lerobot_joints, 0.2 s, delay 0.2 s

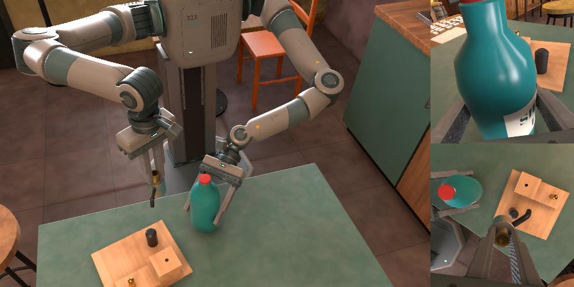R joints 114 47 -104 86 -74 95 -164, 654 -352 284, 0 0 -100, 37 -93 0, 23. L joints 72 9 -98 95 10 -39 72, 666 -237 68, 57 -70 -43, -78 -63 0, 87. Torso joints 672. Camera 1260 -450 998, -65 28 -71, 39 92 1
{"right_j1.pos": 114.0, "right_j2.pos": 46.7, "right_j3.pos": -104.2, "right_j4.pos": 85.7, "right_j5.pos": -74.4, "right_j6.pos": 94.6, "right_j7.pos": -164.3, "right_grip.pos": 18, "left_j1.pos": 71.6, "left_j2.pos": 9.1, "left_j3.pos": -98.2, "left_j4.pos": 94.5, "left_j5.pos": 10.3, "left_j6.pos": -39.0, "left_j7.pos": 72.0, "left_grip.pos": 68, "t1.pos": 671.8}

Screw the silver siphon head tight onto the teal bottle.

{"right_j1.pos": 113.6, "right_j2.pos": 37.7, "right_j3.pos": -102.1, "right_j4.pos": 87.8, "right_j5.pos": -71.6, "right_j6.pos": 93.0, "right_j7.pos": -161.1, "right_grip.pos": 13, "left_j1.pos": 71.7, "left_j2.pos": 9.1, "left_j3.pos": -98.2, "left_j4.pos": 94.6, "left_j5.pos": 10.4, "left_j6.pos": -39.1, "left_j7.pos": 72.0, "left_grip.pos": 61, "t1.pos": 671.9}
